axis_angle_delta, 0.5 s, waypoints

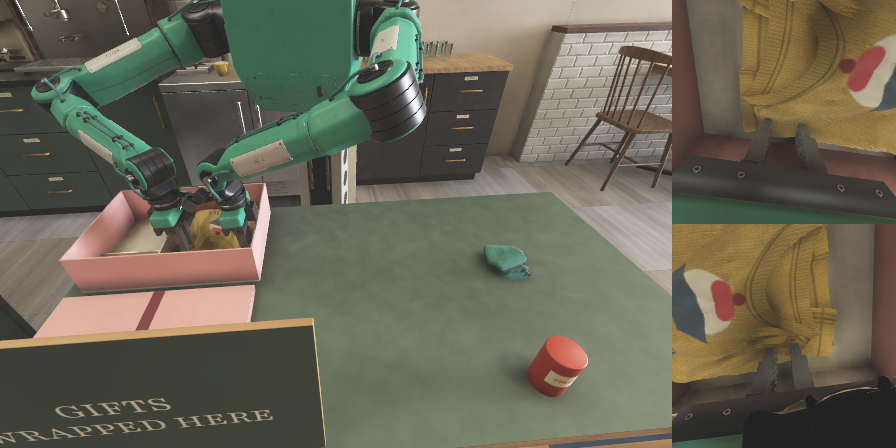R 482 -194 31, -3 4 -100, 96 27 -1, 16. L 448 -47 26, -3 9 -100, -96 -27 1, 30. Base. Camera 985 304 541, -77 -18 -61, -21 98 -2

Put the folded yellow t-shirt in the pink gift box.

right position: 0.8 0.2 0.2; rotation: -1.00 -0.05 0.05 0.5; gripper: 2.4
left position: 0.0 0.0 -0.2; rotation: -0.81 -0.42 -0.41 0.1
base: 0.0 0.0 0.0
